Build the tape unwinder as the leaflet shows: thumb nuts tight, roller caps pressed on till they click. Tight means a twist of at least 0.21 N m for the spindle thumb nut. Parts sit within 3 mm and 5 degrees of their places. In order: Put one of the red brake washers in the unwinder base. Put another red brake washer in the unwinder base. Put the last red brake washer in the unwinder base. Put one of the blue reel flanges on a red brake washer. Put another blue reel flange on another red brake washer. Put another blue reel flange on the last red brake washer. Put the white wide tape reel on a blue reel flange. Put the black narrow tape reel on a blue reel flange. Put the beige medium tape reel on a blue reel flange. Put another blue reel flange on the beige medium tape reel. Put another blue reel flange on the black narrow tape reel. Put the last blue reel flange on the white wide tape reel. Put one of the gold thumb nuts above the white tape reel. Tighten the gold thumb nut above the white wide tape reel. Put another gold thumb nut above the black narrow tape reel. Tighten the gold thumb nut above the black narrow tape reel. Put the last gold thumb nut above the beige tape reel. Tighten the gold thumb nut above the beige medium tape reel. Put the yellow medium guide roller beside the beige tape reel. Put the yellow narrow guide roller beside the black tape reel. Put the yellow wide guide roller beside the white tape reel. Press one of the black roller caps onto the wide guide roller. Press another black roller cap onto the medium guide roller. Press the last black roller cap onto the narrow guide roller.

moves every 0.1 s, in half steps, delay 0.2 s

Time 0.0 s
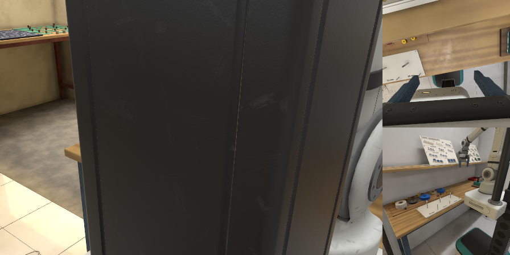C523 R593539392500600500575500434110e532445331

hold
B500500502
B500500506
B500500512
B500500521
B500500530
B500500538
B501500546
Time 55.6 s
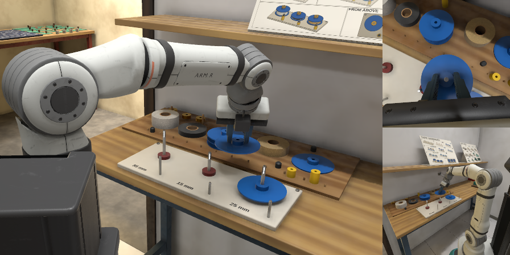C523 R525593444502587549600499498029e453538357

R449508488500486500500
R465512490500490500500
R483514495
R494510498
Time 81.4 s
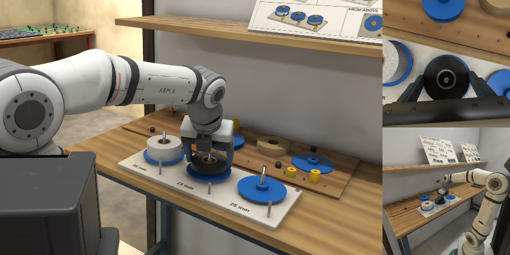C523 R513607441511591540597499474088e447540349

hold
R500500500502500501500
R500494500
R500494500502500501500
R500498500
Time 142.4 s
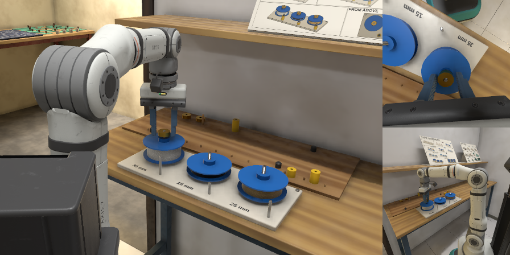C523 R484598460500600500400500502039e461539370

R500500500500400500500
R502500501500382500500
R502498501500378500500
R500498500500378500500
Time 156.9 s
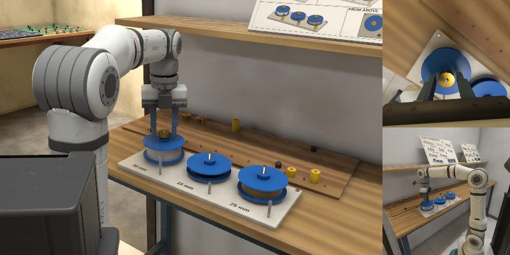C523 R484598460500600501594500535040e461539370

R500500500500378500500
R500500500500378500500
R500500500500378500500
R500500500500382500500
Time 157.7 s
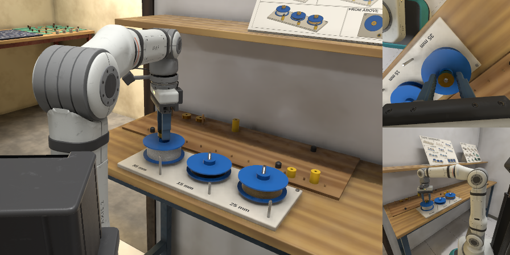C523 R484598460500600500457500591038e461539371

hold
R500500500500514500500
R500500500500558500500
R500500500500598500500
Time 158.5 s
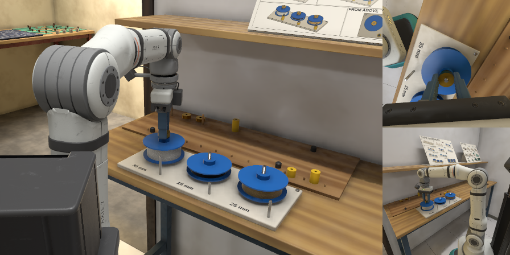C523 R484598460500600500529500596029e461539371

R500500500500616500500
R500500500500618500500
R501500498500618500500
R499500498500616500500
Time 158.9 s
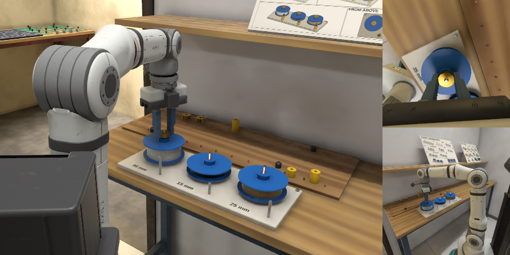C523 R484598460500600500591500541029e461539371

R499500498500616500500
R499500498500616500500
R498500499500618500500
R498500499500618500500
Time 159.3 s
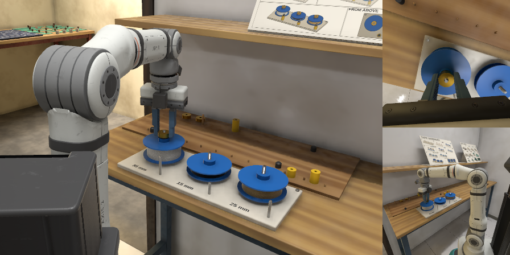C523 R485598460500600500591500459029e461539371

R498500499500616500500
R498500499500616500500
R498500499500616500500
R498500499500616500500
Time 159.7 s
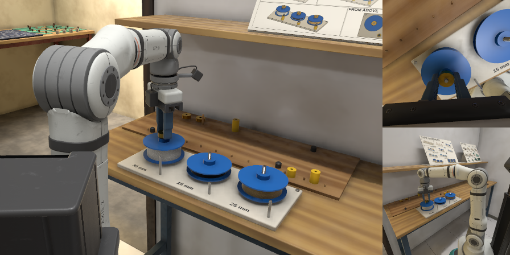C523 R485598460500600500529500404029e461539371

R498500499500616500500
R498500501500608500500
R498500501500584500500
R498500501500554500500
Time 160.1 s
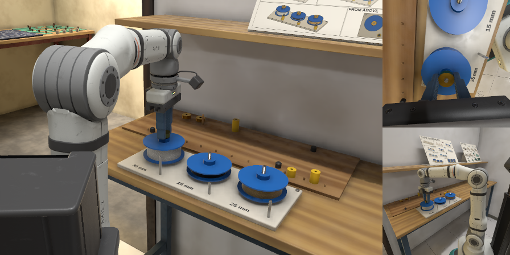C523 R485598460500600500449500414029e461539370

R498500501500528500500
hold
hold
R500500500500502500515
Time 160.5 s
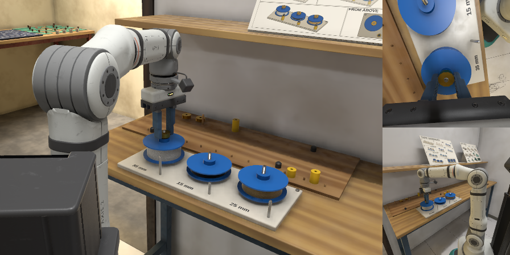C523 R484598460500600500430500429030e461539371

hold
hold
hold
hold
R499492502
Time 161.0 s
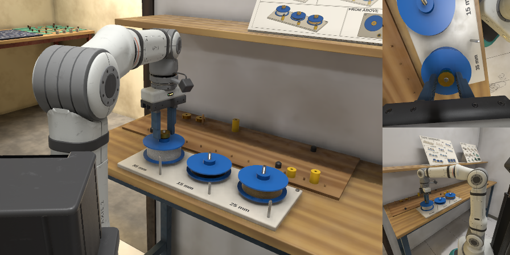C523 R484599460500600500429500429045e461539371

R499480504502498501500
R498470516502492499500
R498464531504484495500
R499474548507476491500
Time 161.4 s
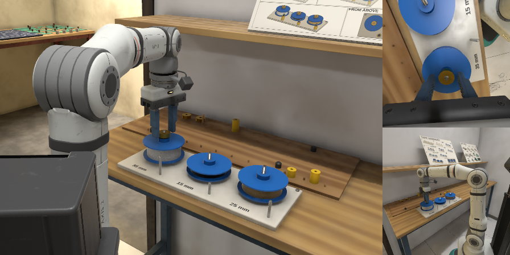C523 R484596461500600501430501428045e461539371

R503488557509470490500
R507506564510468488500
R511520565510468488500
R512530562508468486500
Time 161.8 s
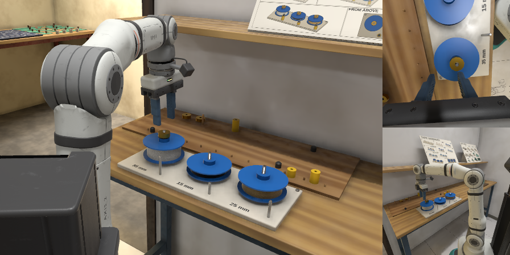C523 R484591471506600506445508417045e462540378

R512534560508468486500
R512536560508468486500
R512538560507466483500
R514538562503466482500
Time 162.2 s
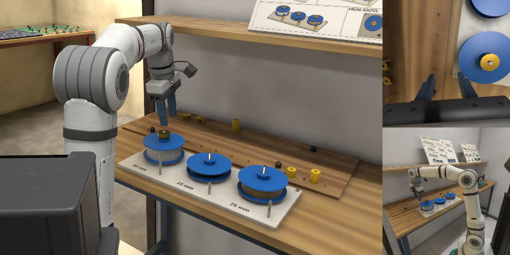C523 R487598484513598514467518407045e463541386

R514534566501468484500
R517526573498468485500
R518514576496468486500
R521506579494468486500
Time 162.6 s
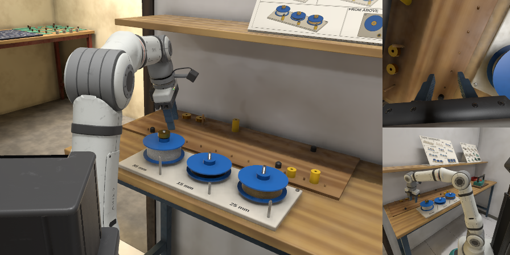C523 R490605498521596519493521403045e464545397

R521502579492468485500
R519498580492468485500
R519496580490468485500
R517496573490470485500
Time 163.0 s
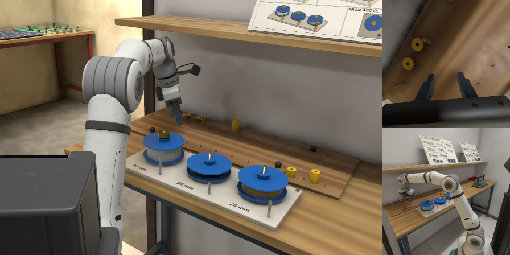C523 R495606515526595519518515403045e466553414

R514498568492472485500
R513496558493478488500
R512498547494482490500
R508502531496488493500
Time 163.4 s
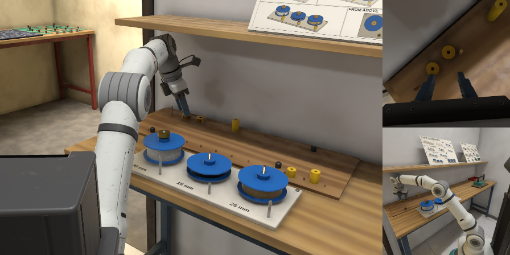C523 R498605530532593519540505408045e467565430

R503504518497492495500
R502504509
hold
hold
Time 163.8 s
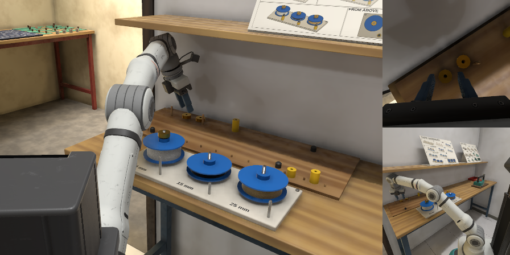C523 R499606536535592518547500412045e467571435

hold
R500508500
R500516500
R500524500
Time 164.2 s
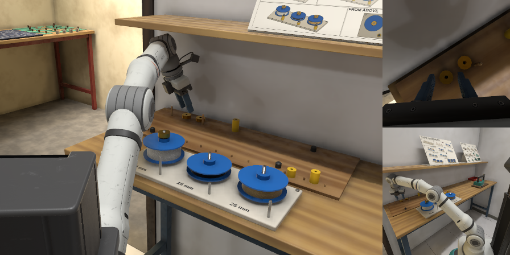C523 R499607536535592518547500412045e467570435

R500524500
R500520500
R500514500
R500508500
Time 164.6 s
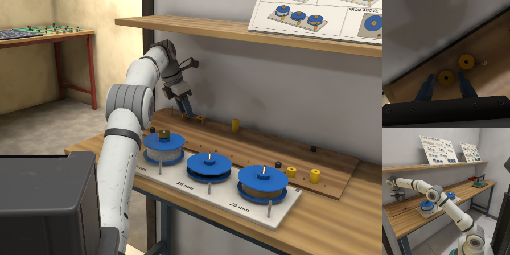C523 R499612537535592519547500412045e467570434

hold
hold
R500498500500500500475
hold
hold
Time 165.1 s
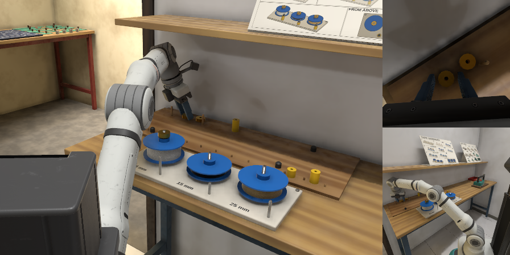C523 R499613537535592518547500412045e467569434

R501500498
hold
hold
R500494500
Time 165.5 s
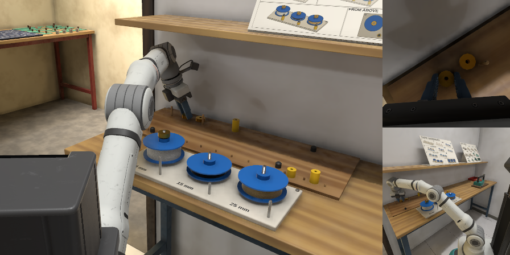C523 R499613536535592518547500412030e467569434

R501484496
R501474482
R503470459
R506474433
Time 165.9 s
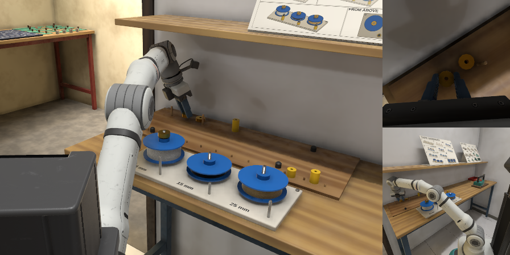C523 R500610535535592518547500412029e467568433

R510482412502500499500
R514486398
R515490394
R517492395
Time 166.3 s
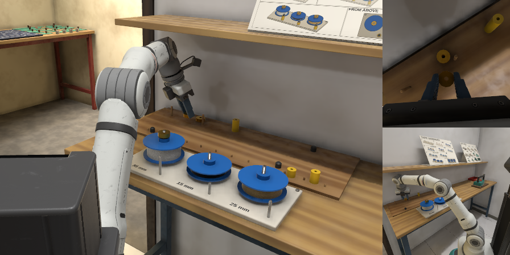C523 R502606518536591520547501412029e466553415

R515488394
R515484394
R517482395
R519478397498502499500
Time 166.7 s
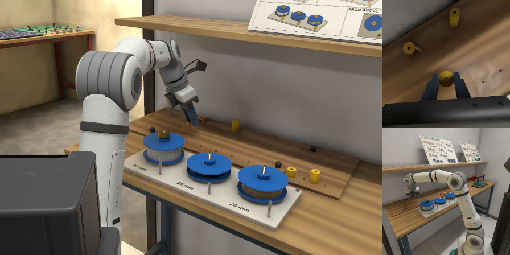C523 R505604495535591520547501412029e465543393

R519476395
R517474395
R519474395
R518476399498502501500
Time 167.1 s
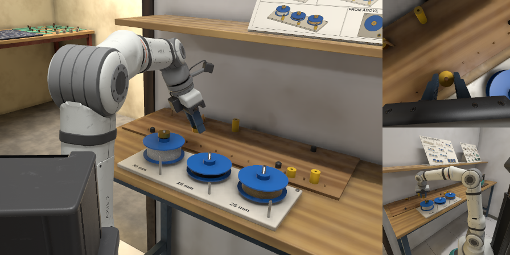C523 R508599473536591520547501412029e462539373

R518478401
R516480407498500501500
R515486417
R510496434
